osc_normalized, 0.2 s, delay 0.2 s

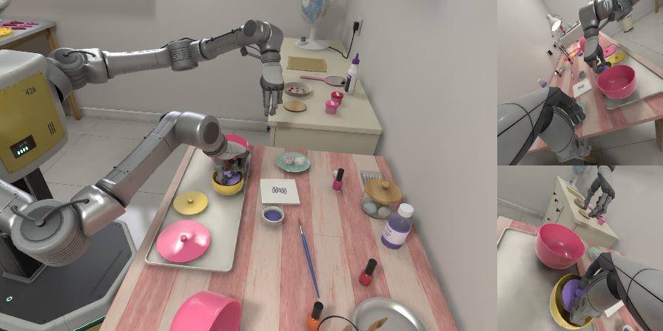R 688 73 48, 0 0 -100, 50 87 0, 6, tips 17 35 122, 19 66 123, 7 49 67, -11 46 60. L 734 369 132, -1 0 -100, -41 91 0, 39, tips 14 -23 134, 26 -78 135, 7 -78 135, -11 -43 72. Base. Camera 890 -590 608, -17 78 -60, 97 24 3

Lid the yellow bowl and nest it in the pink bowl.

[-0.050, -0.059, 0.066, 0.000, 0.000, 0.000, 0.76, -0.008, -0.022, 0.000, -0.006, 0.024, 0.000, 0.000, -0.007, 0.046, 0.000, -0.015, 0.043, 0.000, 0.000, 0.000, 0.000, 0.000, 0.000, 0.24, 0.000, 0.000, 0.000, 0.000, 0.000, 0.000, 0.000, 0.000, 0.000, 0.000, 0.000, 0.000, 0.000, 0.000, 0.000]
